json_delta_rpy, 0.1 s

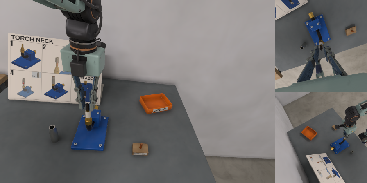R 566 -75 202, -1 -1 -100, -5 -100 1, 20. Camera 195 -194 544, 81 -7 -59, 2 -99 15

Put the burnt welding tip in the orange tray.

{"arm": {"grip": 0.00}}
